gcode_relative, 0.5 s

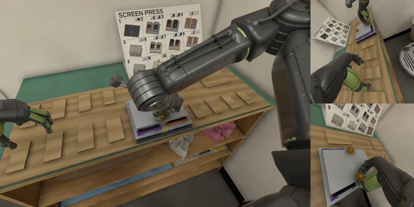R 394 -151 75, 1 0 -100, 66 -75 1, 24, tips 14 27 124, 24 66 125, 5 66 125, -10 43 56, -22 42 51. L 420 223 106, 0 0 -100, -35 93 0, 70, tips 15 -5 125, 24 -89 125, 6 -90 125, -10 -40 66, -22 -39 59. Base. Head -19 46. Camera 98 -24 464, 66 -23 -72, -32 -95 0

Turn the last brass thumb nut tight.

T1 G91 G1 X0.3 Y-1.0 Z5.8 A-0.1 B0.2 C3.8 S45.6
T1 M100 (thumb) -1.9 -19.2 2.3
T1 M100 (index) 0.8 15.4 1.2
T1 M100 (middle) 0.0 14.3 1.4
T1 M100 (ring) 0.2 -1.6 4.6
T1 M100 (little) -0.1 -2.2 3.7
